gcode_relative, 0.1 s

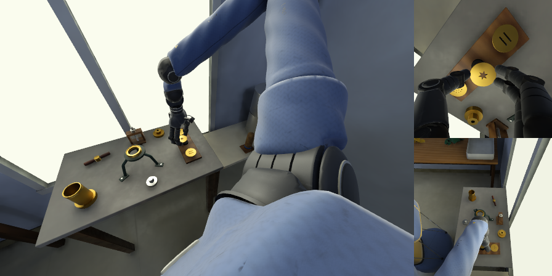R 573 -373 64, -1 1 -100, -33 94 1, 50, tips 0 -38 176, 15 34 178, -15 35 178. Base. Camera 109 -68 606, 47 -52 -71, -74 -67 0

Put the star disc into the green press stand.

G91 G1 X6.0 Y20.8 Z12.4 A0.0 B0.0 C0.0 S35.5
